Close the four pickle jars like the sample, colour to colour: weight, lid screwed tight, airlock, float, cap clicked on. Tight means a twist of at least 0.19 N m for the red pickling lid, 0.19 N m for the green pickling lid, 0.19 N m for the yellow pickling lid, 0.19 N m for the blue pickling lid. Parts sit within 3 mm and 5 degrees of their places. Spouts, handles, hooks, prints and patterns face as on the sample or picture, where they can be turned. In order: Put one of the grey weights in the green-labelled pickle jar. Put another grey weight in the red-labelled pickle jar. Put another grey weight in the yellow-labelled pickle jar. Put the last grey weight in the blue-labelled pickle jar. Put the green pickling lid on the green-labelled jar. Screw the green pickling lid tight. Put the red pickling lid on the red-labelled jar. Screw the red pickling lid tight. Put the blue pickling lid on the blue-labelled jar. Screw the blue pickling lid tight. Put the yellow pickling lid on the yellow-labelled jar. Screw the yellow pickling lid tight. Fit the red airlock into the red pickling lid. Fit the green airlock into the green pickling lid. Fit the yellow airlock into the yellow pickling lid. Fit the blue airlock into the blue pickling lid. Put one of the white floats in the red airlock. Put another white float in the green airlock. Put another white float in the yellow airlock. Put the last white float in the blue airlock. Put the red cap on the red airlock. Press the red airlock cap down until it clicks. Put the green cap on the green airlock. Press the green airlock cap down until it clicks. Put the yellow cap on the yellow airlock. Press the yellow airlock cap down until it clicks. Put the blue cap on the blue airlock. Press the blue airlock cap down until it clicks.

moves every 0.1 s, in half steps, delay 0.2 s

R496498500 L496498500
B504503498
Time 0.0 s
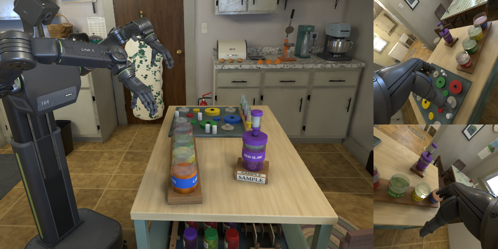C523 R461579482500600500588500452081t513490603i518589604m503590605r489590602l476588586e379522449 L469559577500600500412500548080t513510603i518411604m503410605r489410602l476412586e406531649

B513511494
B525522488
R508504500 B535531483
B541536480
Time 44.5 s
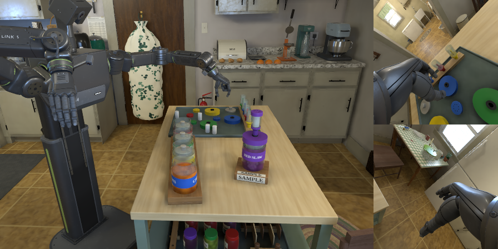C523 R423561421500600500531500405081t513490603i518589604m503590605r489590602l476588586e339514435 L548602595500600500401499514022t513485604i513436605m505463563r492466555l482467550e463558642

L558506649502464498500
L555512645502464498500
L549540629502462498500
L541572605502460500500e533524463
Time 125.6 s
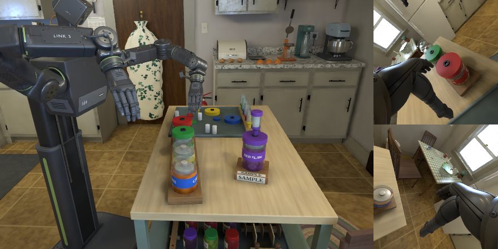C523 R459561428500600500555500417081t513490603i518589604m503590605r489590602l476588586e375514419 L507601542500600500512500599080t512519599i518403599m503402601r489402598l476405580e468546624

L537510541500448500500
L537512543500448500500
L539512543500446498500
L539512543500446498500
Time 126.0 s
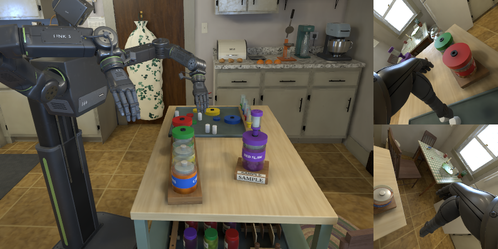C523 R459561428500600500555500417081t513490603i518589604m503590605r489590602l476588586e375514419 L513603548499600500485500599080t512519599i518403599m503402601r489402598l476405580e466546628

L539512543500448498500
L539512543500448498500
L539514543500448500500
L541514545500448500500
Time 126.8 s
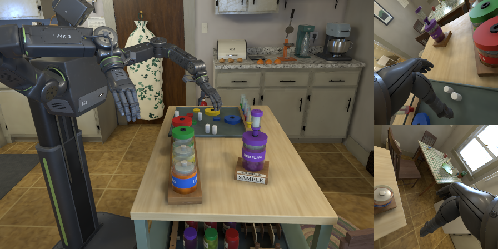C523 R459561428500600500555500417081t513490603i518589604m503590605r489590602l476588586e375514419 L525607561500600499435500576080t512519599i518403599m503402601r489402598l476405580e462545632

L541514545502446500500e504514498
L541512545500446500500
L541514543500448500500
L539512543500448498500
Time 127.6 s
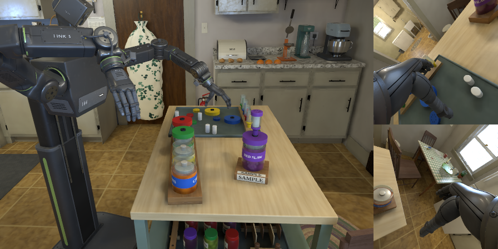C523 R459561428500600500555500417081t513490603i518589604m503590605r489590602l476588586e375514419 L538612574500600500405500530080t512519599i518403599m503402601r489402598l476405580e463547632

L537514539502448500500
L535514537502448498500e523498467
L533512537500448498500
L531512535500448498500
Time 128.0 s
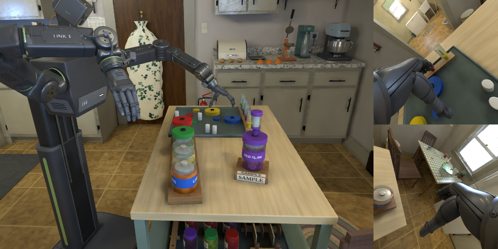C523 R459561428500600500555500417081t513490603i518589604m503590605r489590602l476588586e375514419 L545614580499600500400499502080t512519599i518403599m503402601r489402598l476405580e466548628

L529512533500448500500
L529514531502448500500
L527514529502446500500
L525514527502446500500
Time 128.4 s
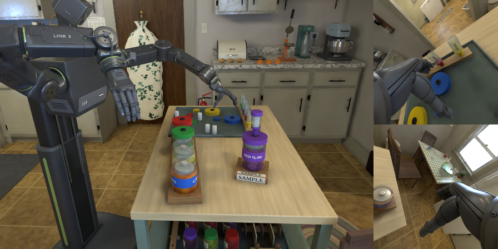C523 R459561428500600500555500417081t513490603i518589604m503590605r489590602l476588586e375514419 L551616586500600499404500471080t512519599i518403599m503402601r489402598l476405580e470549622

L525514527502448498500
L531522535500448498500
L535530541500448498500
L535542539500450500500
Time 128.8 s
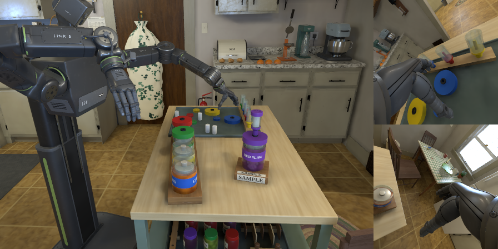C523 R459561428500600500555500417081t513490603i518589604m503590605r489590602l476588586e375514419 L554618590499600500414499449080t512519599i518403599m503402601r489402598l476405580e473550617

L529546531502454500500
L516548520502466500500
L506542510
L500530506
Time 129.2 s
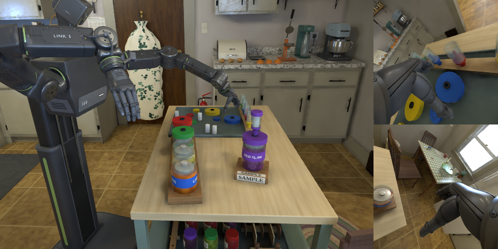C523 R459561428500600500555500417081t513490603i518589604m503590605r489590602l476588586e375514419 L560624596500600499431499428080t512519599i518403599m503402601r489402598l476405580e477556608

hold
hold
hold
hold
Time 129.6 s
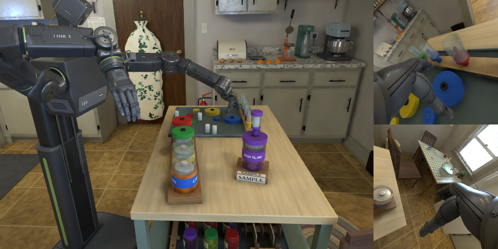C523 R459561428500600500555500417081t513490603i518589604m503590605r489590602l476588586e375514419 L561629597500600500437500422080t512519599i518403599m503402601r489402598l476405580e478560603

hold
hold
hold
L496496498
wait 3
L498506500
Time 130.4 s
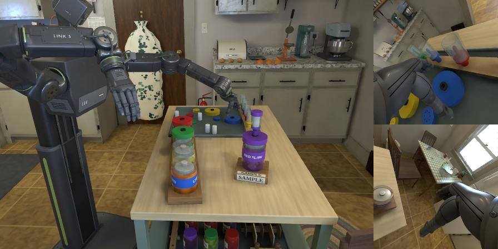C523 R459561428500600500555500417081t513490603i518589604m503590605r489590602l476588586e375514419 L561630597500600500437500422080t512519599i518403599m503402601r489402598l476405580e478561603

L500516498
L500528498e505516476
L500536498t500497502i500501501m500504502r500505502l500503502
L498540500t500495503i500503502m500506503r500507503l500505504
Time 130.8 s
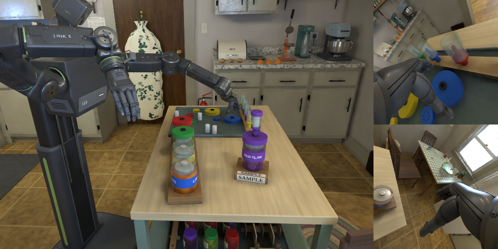C523 R459561428500600500555500417081t513490603i518589604m503590605r489590602l476588586e375514419 L561631597500600500437500422080t512519599i518403599m503402601r489402598l476405580e478561603

L498538500i500504503r500506503l500505504
L496528500t500496502i500504503m500505503r500505502l500505504
Lt500495502i500505503m500505502r500504501l500505504
Lt500494502i500507503m500505501r500504501l500505503
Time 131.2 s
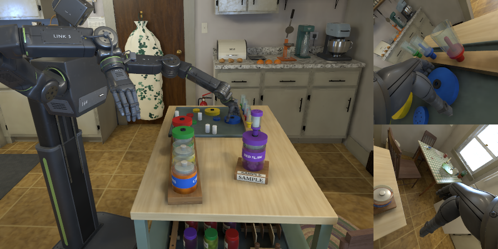C523 R459561428500600500555500417081t513490603i518589604m503590605r489590602l476588586e375514419 L562637596500600500437500422080t512515601i518405601m503407604r489408601l476409584e479564600

Li500507503m500505501r500505501
Lt500501500i500501500m500501500r500505500
Lt500496501i499502500m500501500l500502501
Lt501490502i499504501m500502500r500501500
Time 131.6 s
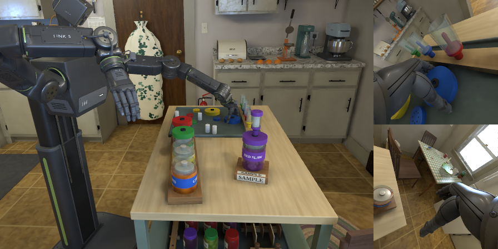C523 R459561428500600500555500417081t513490603i518589604m503590605r489590602l476588586e375514419 L562638596500600500437500422080t512511603i518410604m503412605r490414602l476415587e479566599

Lt501488503
Lt500488504i500507503m501507501r500502500l500501501
Lt499488503i500509503m501509501r500506500l501503502
Lr500503501
Li500508502m500507500r500503501
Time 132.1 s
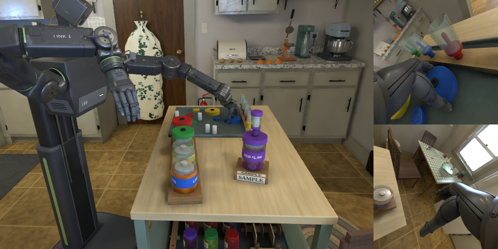C523 R459561428500600500555500417081t513490603i518589604m503590605r489590602l476588586e375514419 L562638596500600500437500422080t513509603i518410604m503411605r490415602l476416588e479566599

L498498502i500507502m500505500
L498484502r500501500
L498464502
L498430500
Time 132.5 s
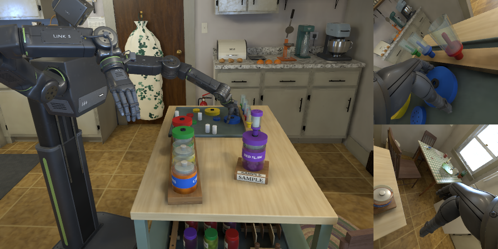C523 R459561428500600500555500417081t513490603i518589604m503590605r489590602l476588586e375514419 L562638596500600500437500422080t512511603i518412605m503413605r489417602l477419589e479566599

L496400500
L496376500
L496362500e491426526
L498360500e492428516
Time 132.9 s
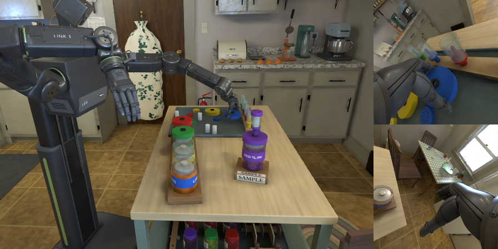C523 R459561428500600500555500417081t513490603i518589604m503590605r489590602l476588586e375514419 L562628596500600500437500422080t512511603i518412605m503413605r489416602l477419589e478561602

L498368500i499506502m501506501
L496392500
L496418500
L496448500
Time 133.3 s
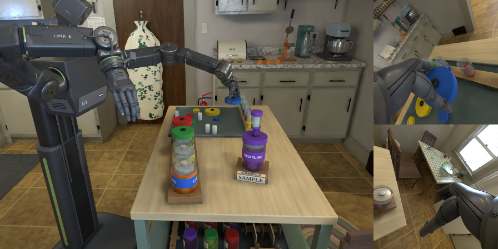C523 R459561428500600500555500417081t513490603i518589604m503590605r489590602l476588586e375514419 L562608596500600500437500422080t512511603i518411604m503413605r489416602l477419589e477550606

hold
hold
hold
hold
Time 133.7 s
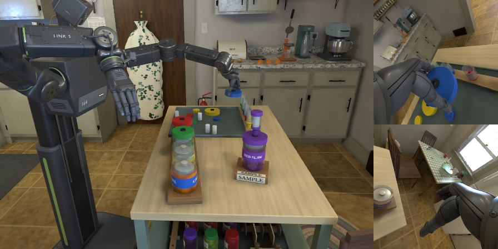C523 R459561428500600500555500417081t513490603i518589604m503590605r489590602l476588586e375514419 L562600596500600500437500422080t512511603i518411604m503413605r489416602l477419589e476545607

B501499499
B505493492
B513482479
B522469465
B530459453
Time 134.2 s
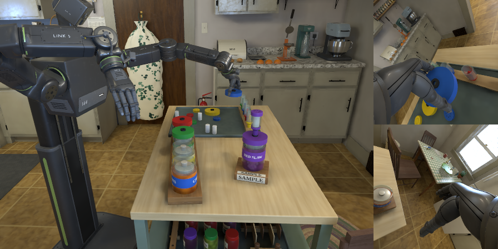C523 R459561427500600500555500416081t513490603i518589604m503590605r489590602l476588586e374514418 L562600595500600500437500423080t512511603i518411604m503413605r489416602l477419589e477545605

B534452447
B534451445
B531455450
B526464459
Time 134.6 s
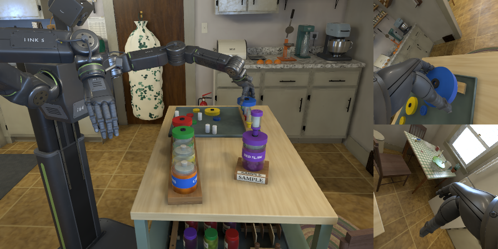C523 R449562393500600501542501409081t513490603i518589604m503590605r489590602l476588586e361514395 L575600544500600501426500432080t512511603i518411604m503413605r489416602l477419589e493545563

B518475472
Lt500486503i498506501r501502500 B508489486
hold
hold
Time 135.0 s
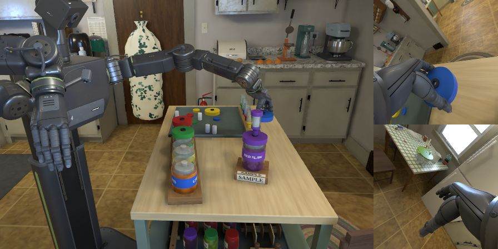C523 R437562370501600501533501406081t513490603i518589604m503590605r489590602l476588586e353514384 L578599508500600501420501440080t512511603i518411604m503413605r489416602l477419589e498545542

hold
hold
L498498492500500500500
Li499504501r500502500
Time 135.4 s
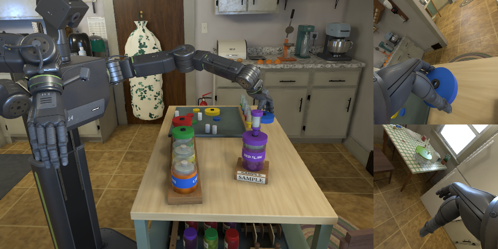C523 R437561372500600500532500405081t513490603i518589604m503590605r489590602l476588586e352514384 L578600509500600500420500440080t512511603i518412605m503413606r490417602l477419589e498545540

hold
hold
hold
hold
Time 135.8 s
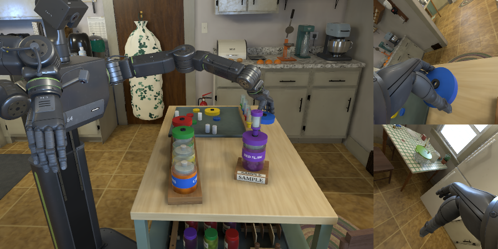C523 R436561370500600500532500405081t513490603i518589604m503590605r489590602l476588586e352514383 L578600507500600500420500440080t512511603i518412604m503413606r489417602l477419589e498545540

hold
L496480500500506500500
L494458500500514500500
L490426496500524500500
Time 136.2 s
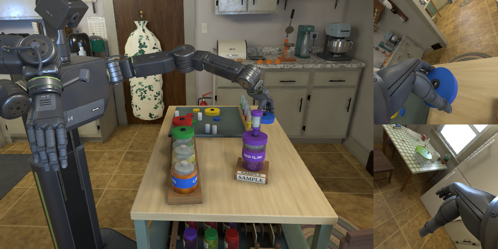C523 R437561371500600500532500405081t513490603i518589604m503590605r489590602l476588586e352514383 L578600508500600500420500440080t512511603i518412604m503413606r489417602l477419589e498545540

L482404488500534500500
L469394479500544500500
L455394465500548500500e479452545
L433404450500548500500e477442539
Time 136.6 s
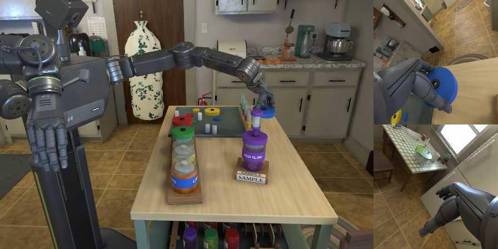C523 R437561371500600500532500405081t513490603i518589604m503590605r489590602l476588586e352514383 L577591507500600500414500449080t512511603i518412604m503413606r489417602l477419589e497541543

L414416434500544500500e475438531
L396438420500540500500e474436519
L386458411498536500500e478446511
L380478407498532502500e484460500
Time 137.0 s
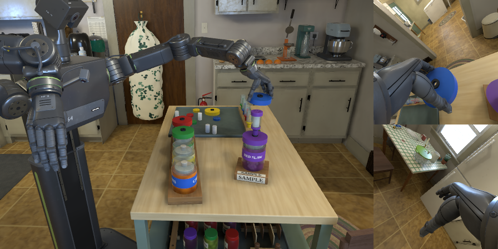C523 R437561371500600500532500405081t513490603i518589604m503590605r489590602l476588586e352514383 L569576500500600500404500471080t512511603i518412605m503413606r489417602l477419589e494533550

L378490403500532502500e486460488
L378500403500530502500e485458476
L378502403500530502500e487460468
L378502405500528502500e491466462
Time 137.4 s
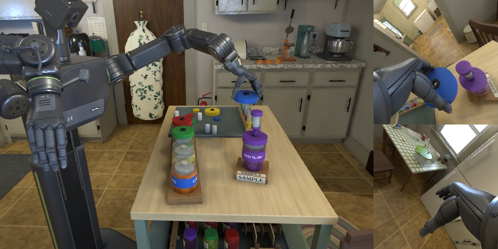C523 R436561370500600500532500405081t513490603i518589604m503590605r489590602l476588586e352514383 L552571487501600500401501489080t512511603i518412605m503413606r489417602l477419589e491526552

L376502405500528502500e491468456
L376502403498528502500e485458444
L378506403498530502500e483458438
L378510405498530502500i500504501m500505500r501503501e484464432
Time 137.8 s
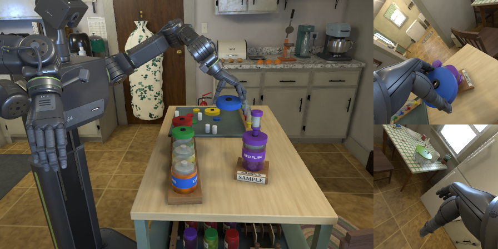C523 R436561370500600500532500405081t513490603i518589604m503590605r489590602l476588586e352514383 L532571470500600500400500507080t512511603i518412605m503413606r489417602l477419589e488518545

L380520405500532500500e490476428
L384536409500534500500e496490426
L392558415500532500500e500502422
L406584426498512502500r500502500e502516408
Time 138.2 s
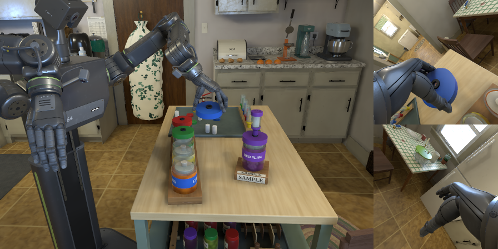C523 R436561370500600500532500405081t513490603i518589604m503590605r489590602l476588586e352514383 L516573458500600500402500520080t512511603i518413605m503413606r490417602l477419589e486514538

L423606440498490502500e504528396
L443622459498474502500e505542394
L461626475500470502500e506550404
L478610489500478500500
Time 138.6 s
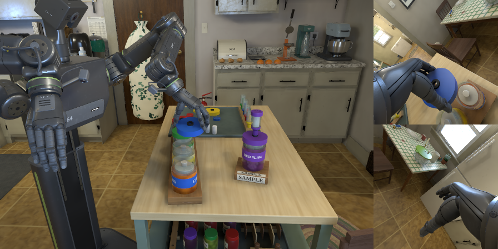C523 R436561370500600500532500405081t513490603i518589604m503590605r489590602l476588586e352514383 L501583445500600500405500530080t512511603i518413605m503413605r489417602l477419589e486515524

L488584496500486500500
L494552502
hold
hold
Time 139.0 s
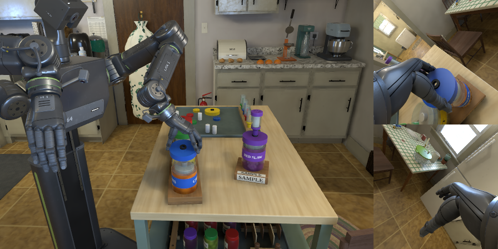C523 R436561370500600500532500405081t513490603i518589604m503590605r489590602l476588586e352514383 L496601442500600501401500517080t512511603i518413605m503413605r489417602l477419589e487522512

L500502502
hold
hold
hold
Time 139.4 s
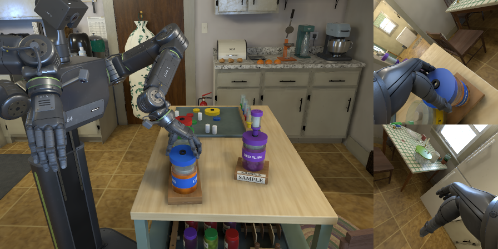C523 R436561370500600500532500405081t513490603i518589604m503590605r489590602l476588586e352514383 L496604442500600500401500516080t512511603i518413605m503413605r489417602l477419589e487523511

hold
L500498504
L500498506
hold
Lt500485504i499503501r501503501
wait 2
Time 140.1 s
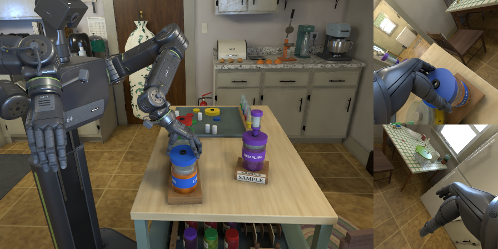C523 R436561370500600500532500405081t513490603i518589604m503590605r489590602l476588586e352514383 L496604442500600500401500516080t512511603i518413605m503413605r489417602l477419589e487524511

hold
L500500502494500500500t499485503m500507500r501502500
L500500502490500502500
L500502502486500504500
